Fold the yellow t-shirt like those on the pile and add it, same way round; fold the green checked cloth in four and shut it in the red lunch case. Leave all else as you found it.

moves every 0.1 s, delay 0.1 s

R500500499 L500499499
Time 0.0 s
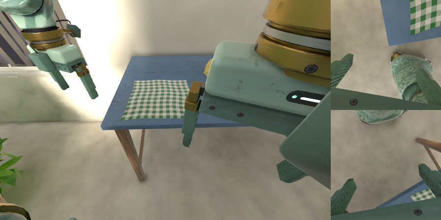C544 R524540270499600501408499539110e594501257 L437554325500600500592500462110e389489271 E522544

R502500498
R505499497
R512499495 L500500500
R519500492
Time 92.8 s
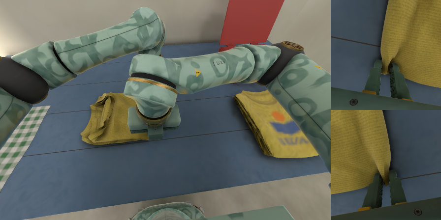C554 R493587289493600506599506512013e564541311 L488587328495600494401494488013e429540295 E493554

hold
R500502499499500500493 L500502500500500499493
R500502499499500500493 L500502500500500499493
R500503500500500500495 L500503500500500500495
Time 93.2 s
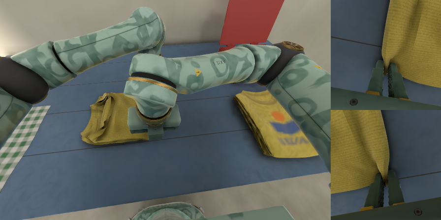C554 R493586289493600506599506512009e564541311 L488587328495600494401495488010e429540295 E493554

L500503500500500500495
L500502500
hold
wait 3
R500497500499500498500 L499498500
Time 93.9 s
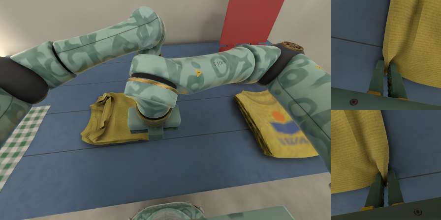C554 R493586289493600506599506512008e564541311 L489587328495600494401495489008e429540295 E493554

R500491500 L498492500500500499500
R499484499500500498500 L497484500500499498500
R498478498500500497500 L498477500500499498500
R497472498500500496500 L498472499500500497500
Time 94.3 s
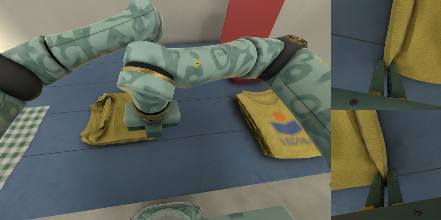C554 R493580288496600505599503512008e562535310 L488581328497600494401497488007e427536295 E493554

R497469499500500496500 L497470499500500497500
R497469499 L497469499
R498469499 L498468499
R498469499500500499500 L498468499
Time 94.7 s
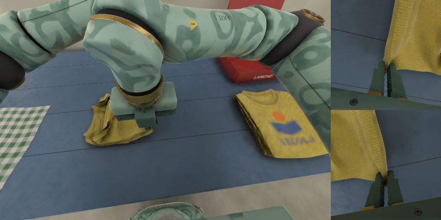C554 R492567288500600505599500511008e559525310 L487568328500600494401500487007e426527294 E493554

R497469499 L497469499
R497471499 L497472499
R498474499 L498475499
R499480499 L499480499
